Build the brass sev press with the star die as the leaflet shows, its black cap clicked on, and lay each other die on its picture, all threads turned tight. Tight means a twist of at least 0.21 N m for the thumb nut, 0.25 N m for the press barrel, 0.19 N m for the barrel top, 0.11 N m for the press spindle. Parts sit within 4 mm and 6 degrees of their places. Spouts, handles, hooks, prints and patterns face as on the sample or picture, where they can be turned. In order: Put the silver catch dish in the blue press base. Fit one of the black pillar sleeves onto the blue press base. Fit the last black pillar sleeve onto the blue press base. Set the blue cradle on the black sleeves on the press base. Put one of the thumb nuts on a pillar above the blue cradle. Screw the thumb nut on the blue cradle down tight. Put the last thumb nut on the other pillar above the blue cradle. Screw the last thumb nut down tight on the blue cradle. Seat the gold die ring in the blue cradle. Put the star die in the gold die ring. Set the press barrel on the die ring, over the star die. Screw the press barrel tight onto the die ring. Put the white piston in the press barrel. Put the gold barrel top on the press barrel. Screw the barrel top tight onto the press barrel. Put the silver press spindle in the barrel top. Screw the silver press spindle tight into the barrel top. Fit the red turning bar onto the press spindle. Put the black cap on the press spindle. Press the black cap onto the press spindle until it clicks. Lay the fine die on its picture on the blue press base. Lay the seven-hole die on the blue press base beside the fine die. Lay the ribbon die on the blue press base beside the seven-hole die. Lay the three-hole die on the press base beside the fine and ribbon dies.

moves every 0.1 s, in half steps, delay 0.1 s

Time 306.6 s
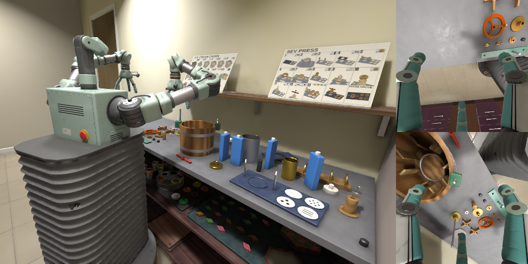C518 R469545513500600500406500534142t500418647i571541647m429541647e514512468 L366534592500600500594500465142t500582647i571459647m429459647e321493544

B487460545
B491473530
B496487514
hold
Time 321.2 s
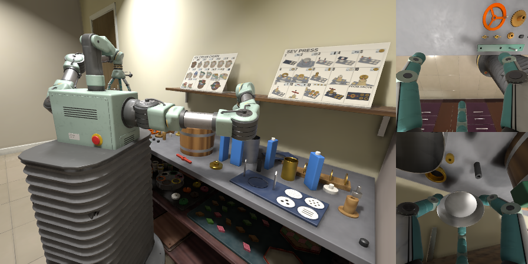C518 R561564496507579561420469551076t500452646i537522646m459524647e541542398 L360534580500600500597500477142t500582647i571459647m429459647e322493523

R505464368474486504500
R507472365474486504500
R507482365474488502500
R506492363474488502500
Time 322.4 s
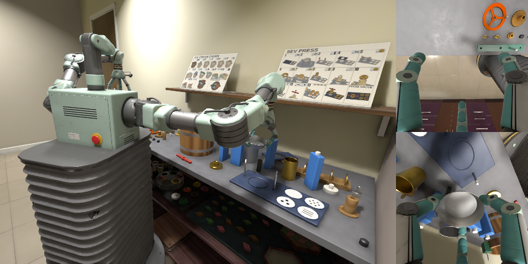C518 R565568427498598521410489541076t500452646i538522646m460524647e524537367 L360535580500600500597500477142t500582647i571459647m429459647e322493523

R505534413481494498500
R502524434487494499500
R502512463
R500504484496498499500
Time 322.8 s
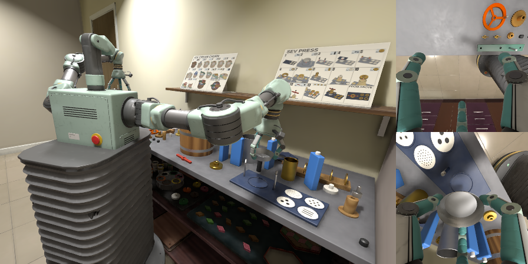C518 R566574412497599510408494539076t500452646i538522646m460524647e518533360 L360534580500600500597500477142t500582647i571459647m429459647e322493523

R499498496
hold
hold
hold
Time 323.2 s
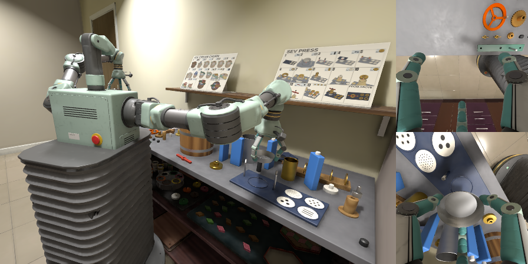C518 R567575411498600509408494538076t500452646i538522646m460524647e517533360 L360534580500600500597500477142t500582647i571459647m429459647e322493523

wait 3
R498498500
hold
Rt500504500i492495498m507495499
R498496500
hold
hold
R494518501496500501500
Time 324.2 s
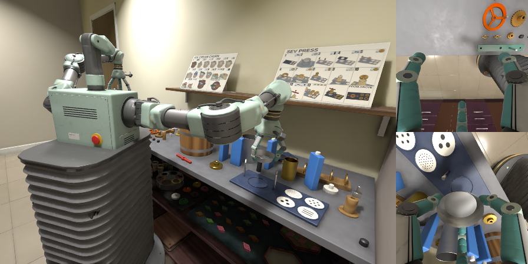C518 R567575411498600509408494538076t500452646i537522646m459523647e517533360 L360534580500600500597500477142t500582647i571459647m429459647e322493523

R492542502494500501500e507522505
R492566502e507540503
R496574499e502548498
R498578498e499546496
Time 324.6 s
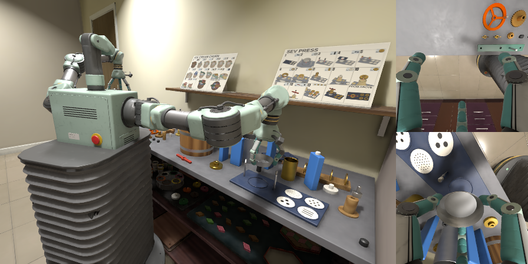C518 R566581412497600506408495538076t500452646i537522646m459523647e518536360 L360534580500600500597500477142t500582647i571459647m429459647e322493523

R498576498500500498500e498544498
R498564498e498536498
R498550498e500532502
R498534498e500522502
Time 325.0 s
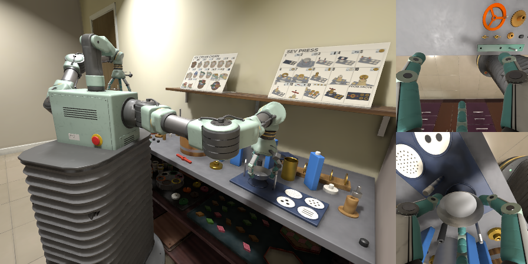C518 R566595412497600506408495538076t500452646i537522646m459523647e517544359 L360534580500600500597500477142t500582647i571459647m429459647e323493523

R498524498500500500500t500505500i493495499m508497499
R498514498
R498506498
R498502498
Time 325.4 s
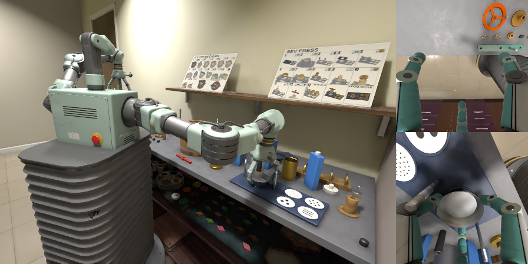C518 R566600412497600506408495538076t500452647i537521646m459524647e517547359 L360534580500600500597500477142t500582647i571459647m429459647e322493523

hold
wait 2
Rt500503500i496498500m504498500
Rt500499500i499500500m500500501
Rt500498500i501501500m499501500
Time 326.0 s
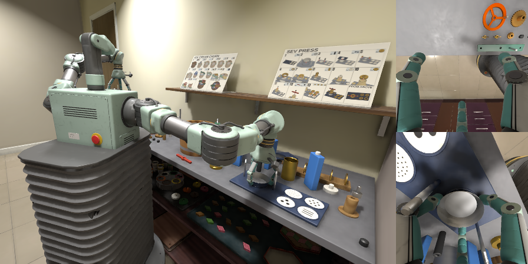C518 R566601412497600506408495538077t500451647i538522647m459524647e517547359 L360534580500600500597500477142t500582647i571459647m429459647e322493523

Rt500497500i502501500m498501500
Rt500496500i503502500m497502500
Rt500493500i510505500m493504500
Rt500491500i512507500m491505500
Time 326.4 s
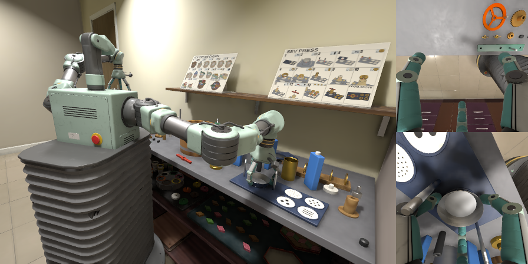C518 R566601412497600506408495538084t500448647i540524647m457526647e517547359 L360534580500600500597500477142t500582647i571459647m429459647e322493523

Rt500494500
hold
Rt500499500
hold
hold
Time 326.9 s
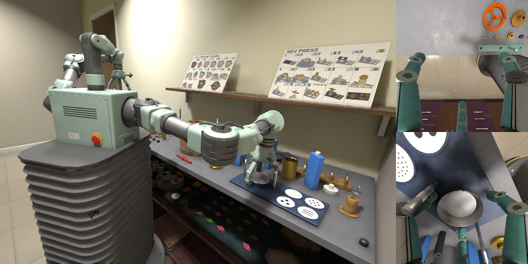C518 R566601412497600506408495538103t500440647i551530647m449530647e517547359 L360534580500600500597500477142t500582647i571459647m429459647e322493523

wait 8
R498490498
R498476498
R498462498
R498454498
R498460498
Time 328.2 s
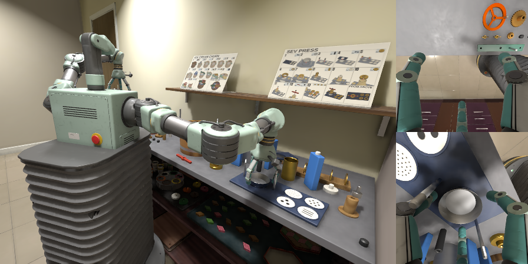C518 R566598412497600506408495538103t500440647i552530647m449530647e517545359 L360534580500600500597500477142t500582647i571459647m429459647e322493523

R498474498
hold
hold
hold
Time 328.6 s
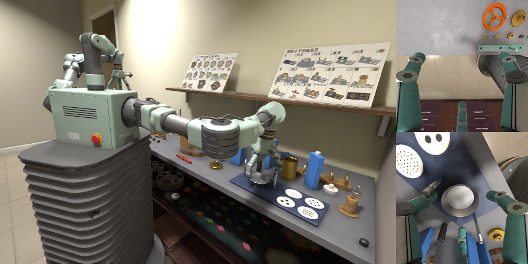C518 R566593412498600506408495538103t500440647i552530647m449530647e517542359 L360534580500600500597500477142t500582647i571459647m429459647e322493523

hold
R513484522508504498500t500510500i493496500m506496500
R526470545516508497500t500513500i490494500m509494500
R540456571524512497500i490494500m509494500e535518539
R543452583528516498500t500506500i490494500m510494500e539520545
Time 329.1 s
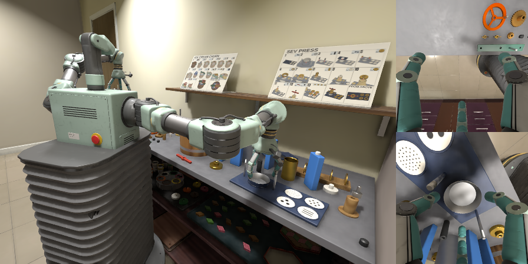C518 R568591415498600510409494540091t500448647i547527647m453527647e519543361 L360534580500600500597500477142t500582647i571459647m429459647e322493523

R538454586531518499500i490494500m510494500e539526549
R530458579529518500500t500507500i490494500m510494500
R519464566525516501500t500512500i489494500m511494500
R511472551519514502500t500512500i489494500m511494500
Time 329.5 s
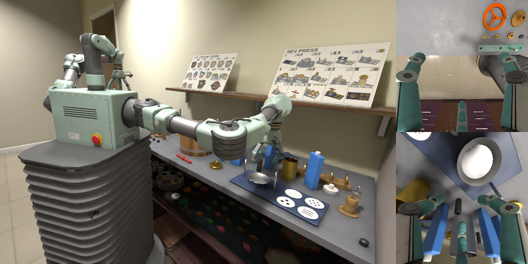C518 R575584430501596526413488547068t500455647i535520647m464520647e525547368 L360534580500600500597500477142t500582647i571459647m429459647e322493523

R505482530t500513500i491495500m510494500
R501490514t500506500i495497500m505497500
Rt500506500i497498500m503498500
Rt500503499i496498499m504498499
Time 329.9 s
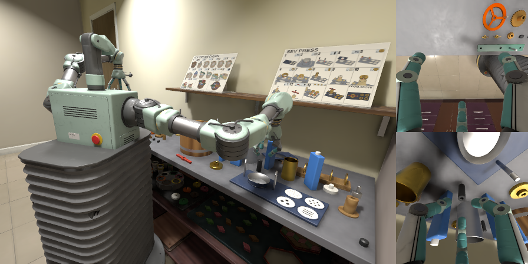C518 R577581437501594534416483551042t500470647i524514647m475514647e527548372 L360534580500600500597500477142t500582647i571459647m429459647e322493523

Rt500506498i492495497m508495497
Rt500502500i501500500m501500500
Ri502501501
Rm496502501
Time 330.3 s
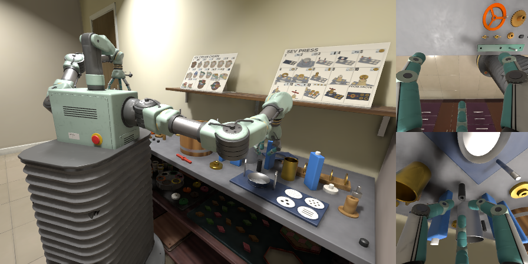C518 R577581437501594534416483551030t500475646i519511645m481511645e528548372 L360534580500600500597500477142t500582647i571459647m429459647e322493523

Rt500499500
hold
hold
R497518505
R499540513
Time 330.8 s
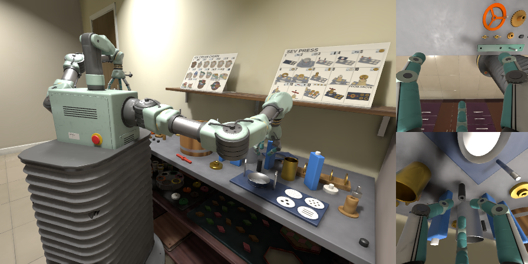C518 R577581437502594534416483551037t500473646i522513647m477513647e527548372 L360534580500600500597500477142t500582647i571459647m429459647e322493523

R498562521e502536510
R499568525e502534510
R499562523e502530510
R498548517e502520508
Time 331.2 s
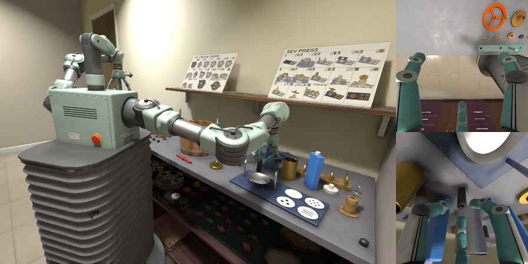C518 R577591441501594534416483551037t500473646i522513647m477513647e528553373 L360534580500600500597500477142t500582647i571459647m429459647e322493523

R498526509
hold
hold
hold
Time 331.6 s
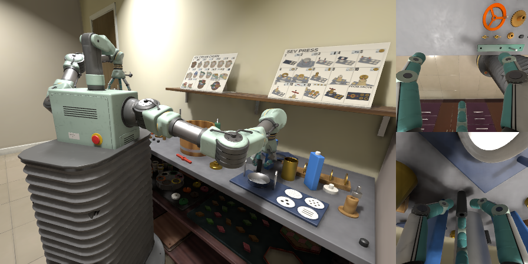C518 R577597443501594534416483551037t500473646i522513647m477513647e528555373 L360534580500600500597500477142t500582647i571459647m429459647e322493523

Rt500504500i496498500m504498500
Rt500505500i495497500
Rm504498500
Rt500505500i495497500m504498500
Rt500505500i495497500m504498500
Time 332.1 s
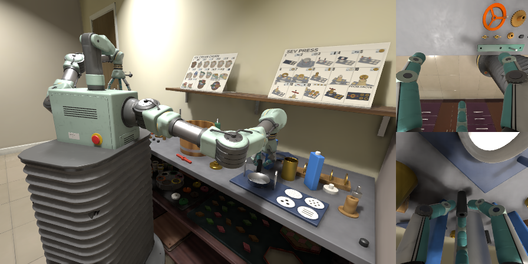C518 R577597442501594534416483551027t500478646i518510647m481511647e528555373 L360534580500600500597500477142t500582647i571459647m429459647e322493523

Ri495497500m504498500
Rt500505500i495497500m504497500
Rt500499500i499500499m504497500
Rt500503498i495497497m504498498
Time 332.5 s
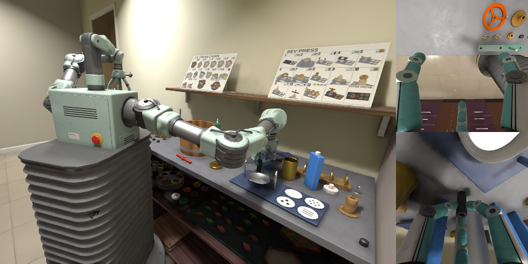C518 R577597442502594534416483551019t500482647i514508648m484509647e528555373 L360534580500600500597500477142t500582647i571459647m429459647e322493523

Rt500508497i489493494m510495495
Rt500510495i487492493m511494493
hold
Rt500509496i489493494m510495495
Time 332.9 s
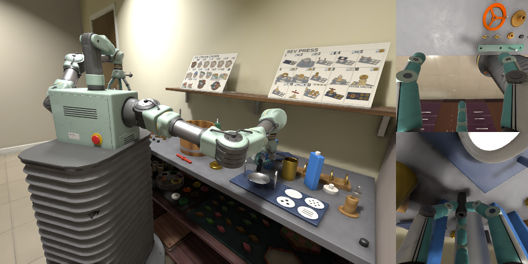C518 R577597442501594534416483551016t500483646i513508646m486508646e528555373 L360534580500600500597500477142t500582647i571459647m429459647e322493523

Ri489492494m509495496
hold
hold
R498474492500498498500
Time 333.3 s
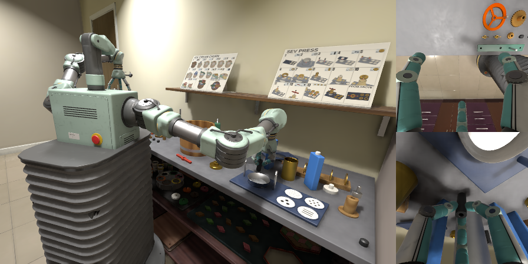C518 R577597442501594534416483551016t500483646i513508646m486508646e528555373 L360534580500600500597500477142t500582647i571459647m429459647e322493523

R498448482500494498500
R498420462498486498500t500510496i489491494m510494495
R499408441496478499500t500510495i489491493
R500408416494470499500t500511495m511494494e494440483
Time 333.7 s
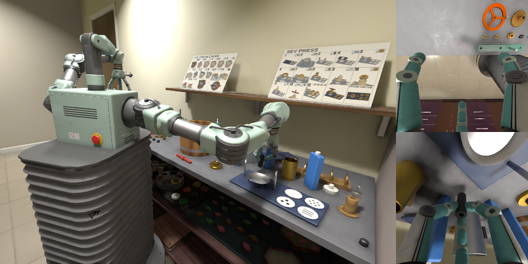C518 R577588439501594533413484547016t500483646i513508647m486508646e528552372 L360534580500600500597500477142t500582647i571459647m429459647e322493523

R500418400493464497500t500512494i487490491m512493493
R500430387491460498500t500513494i485489491m514492493
R500442381491458498500m513492493
R501452385491458498500i486489491
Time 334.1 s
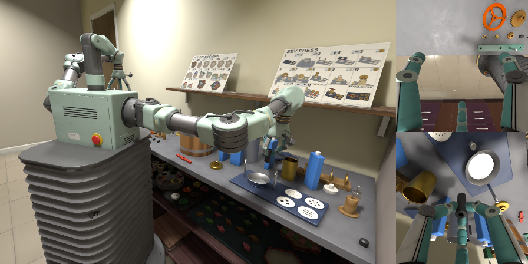C518 R578575421495596529405487529016t500483646i512507646m486508646e525541368 L360534580500600500597500477142t500582647i571459647m429459647e322493523

R503462393491462498500
R503472411494468499500e486452493
R501480432494476499500
R499488457
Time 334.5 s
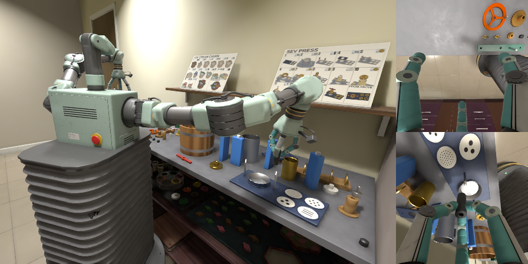C518 R578569404490597523401488508016t500483646i513507646m487508646e521529364 L360534580500600500597500477142t500582647i571459647m429459647e322493523

hold
hold
Ri486488491
hold
hold
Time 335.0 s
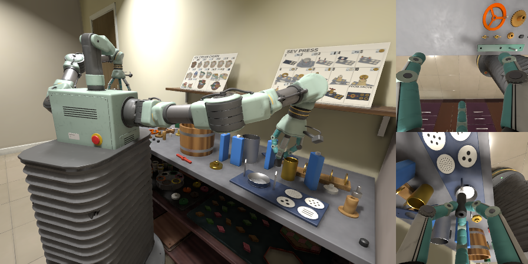C518 R578568400489597521401488504016t500483646i513507646m487508646e520526364 L360534580500600500597500477142t500582647i571459647m429459647e322493523

hold
R497512495502498498500
R496526493503498495500
R498530490503500495500
R497524495
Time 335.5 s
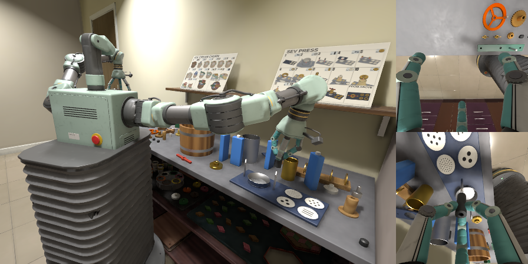C518 R578570399490597521401489503016t500483646i513507646m487507646e519528363 L360534580500600500597500477142t500582647i571459647m429459647e322493523

R497524497
R498530498t500514493i487487490m512492493
R498538498
R500544498
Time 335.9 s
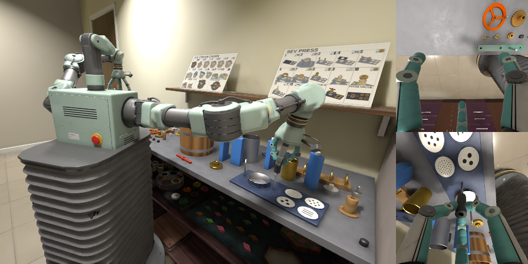C518 R578575399491597522401490504015t500483646i513507646m487507645e519532361 L360534580500600500597500477142t500582647i571459647m429459647e322493523

R498546498
R499550496
R499552496e502540498
R501550496
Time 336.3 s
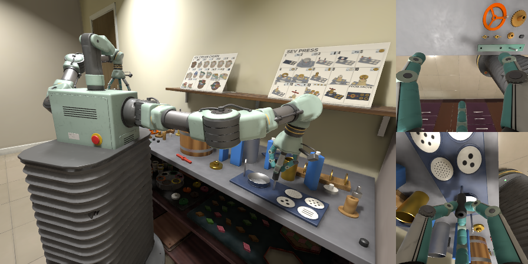C518 R578583399491597522401490504015t500483646i513507646m486508645e518537360 L359535580500600500597500477142t500582647i571459647m429459647e322493523

R501544494
R501536494
R499522494
hold
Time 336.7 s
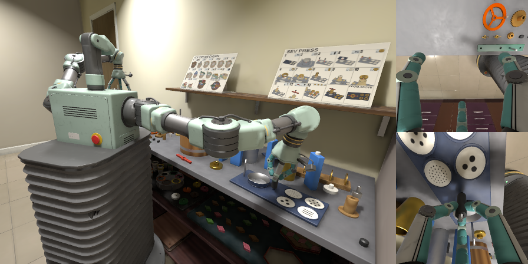C518 R578591399491597523401490504016t500483646i512507646m486508646e518542360 L360534580500600500597500477142t500582647i571459647m429459647e322493523

hold
hold
R498496498500500500500
Ri488487491m512492493
hold
